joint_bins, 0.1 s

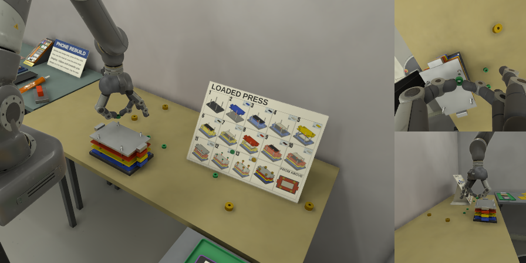R joints -18 36 -12 115 4 35 19, 544 70 136, 1 -1 -100, 86 -50 1, 10, tips 0 -19 159, 30 95 176, 0 13 160, -30 95 176. Torso joints 856. Base. Camera -243 -576 794, 75 31 -58, 43 -90 7

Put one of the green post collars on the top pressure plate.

128 130 129 127 129 127 128 0 128 128 128 128 128 128 128 128 128 128 128 128 128 128 128 128
